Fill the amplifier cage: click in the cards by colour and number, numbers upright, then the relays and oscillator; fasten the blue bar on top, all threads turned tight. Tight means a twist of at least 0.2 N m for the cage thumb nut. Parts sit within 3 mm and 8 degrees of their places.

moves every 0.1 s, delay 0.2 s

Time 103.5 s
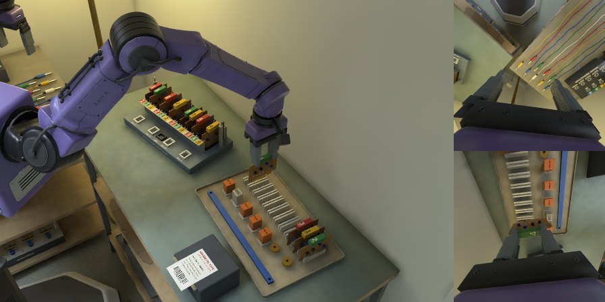C544 R526715471500600500417500444043e462613441 L347693559500600500408500540094e268634532

R459479558500492500500
R458479559500493501500
R459480558500493501500
R458483559500494501500
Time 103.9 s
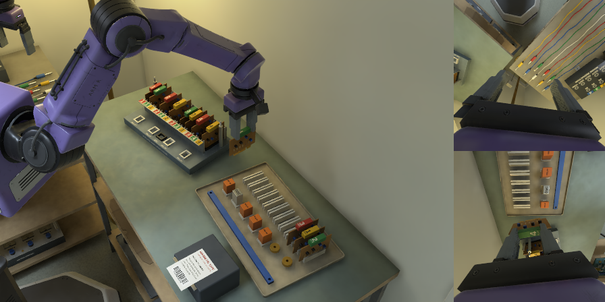C544 R513708489500600500422500437043e454609448 L347693559500600500408500540094e268634532

R458489558500494500500
R461500556501495500500
R465511549
R475521536
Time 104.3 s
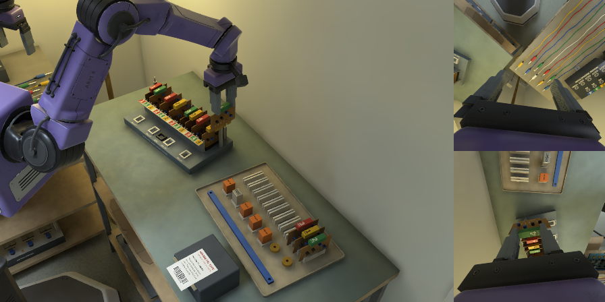C544 R499703507500600499427500432043e447608456 L347693559500600500408500540094e268634532

R485524522
R493519510
hold
hold
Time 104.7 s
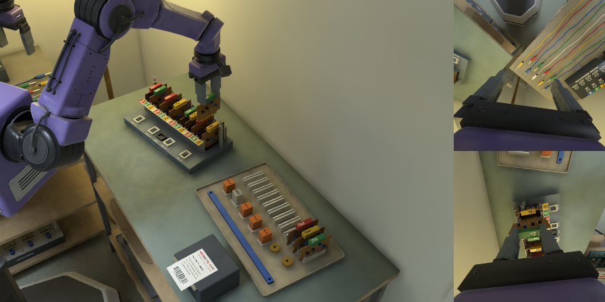C544 R492709519500600500428500430043e447612462 L347693560500600500408500540094e268634532

hold
hold
hold
R500510499
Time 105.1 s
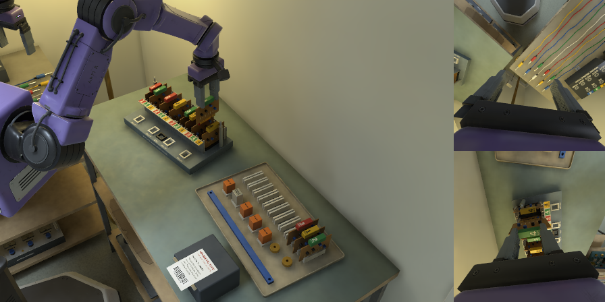C544 R491711519500600500428500430043e447612463 L347693559500600500408500540094e268634532

R500520499499500500500
R500529499e503511514
R500531500e503512515
R500528500e504511513
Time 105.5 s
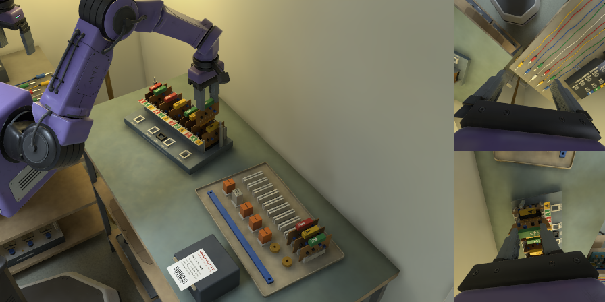C544 R491716519500600499428500430043e448614465 L347693559500600500408500540094e268634532

R500525500e505510509
R500522499
R500521499500500499500
R500520499
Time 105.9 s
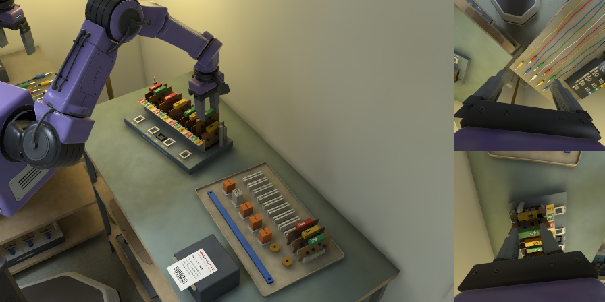C544 R491724519500600499428499430043e449617468 L347693559500600500408500540094e268634532

R500520500
R500518500
R500517500
R500514500
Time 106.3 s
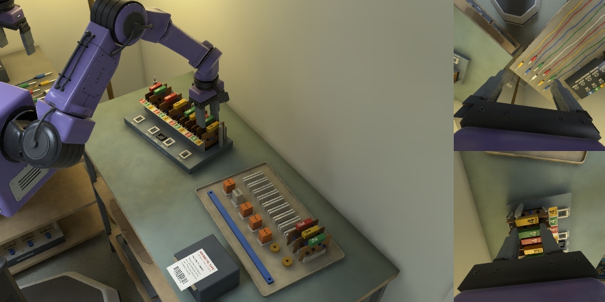C544 R491731519501600499428500430043e450620471 L347693560500600500408500540094e268634532

R500514500
hold
R500513499
R500506499
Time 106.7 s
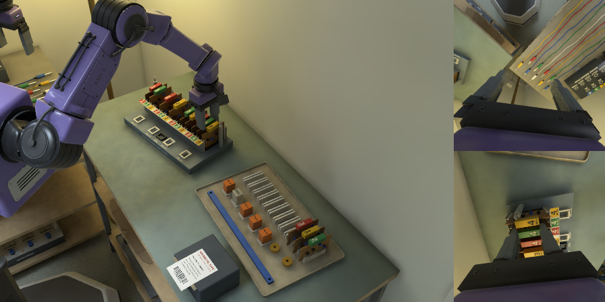C544 R491732519501600499428500430043e451622472 L347693559500600500408500540094e268634532

R500499499
R500497499
hold
hold
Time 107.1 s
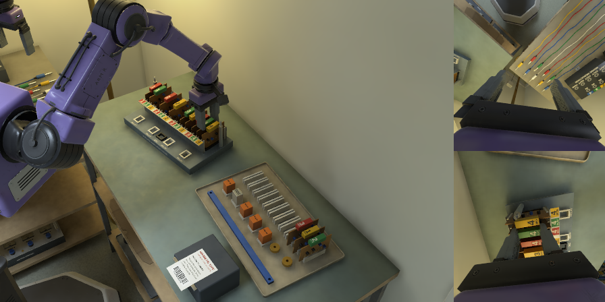C544 R491732519501600499428500430043e450621471 L347693560500600500408500540094e268634532

hold
hold
R500499499500500500500
hold
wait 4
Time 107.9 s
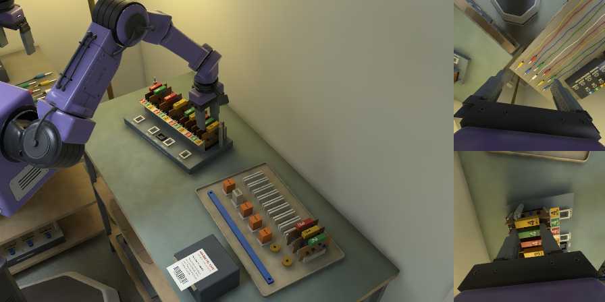C544 R491732519501600499428500430043e451621471 L347693560500600500408500540094e268634532

hold
hold
R500500499500500500510
R500500499500500500509
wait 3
